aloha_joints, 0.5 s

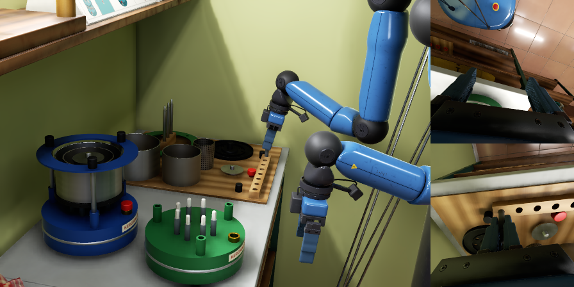R joints 43 -7 114 8 -98 -38, 352 -427 71, 21 -1 -98, 5 100 0, 12. L joints 6 -25 135 0 -106 -6, 281 235 100, 6 0 -100, 0 100 0, 94. Torso joints 731. Base. Camera 429 1271 719, 5 -93 -36, -100 -8 5
[0.100, -0.444, 2.357, 0.004, -1.855, -0.102, 1.00, 0.747, -0.120, 1.995, 0.133, -1.711, -0.663, 0.12, 0.731, 0.000, 0.000, 0.000]

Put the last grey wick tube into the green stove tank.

[0.100, -0.444, 2.357, 0.004, -1.855, -0.102, 1.00, 0.747, -0.100, 2.074, 0.135, -1.811, -0.649, 0.00, 0.731, 0.000, 0.000, 0.000]
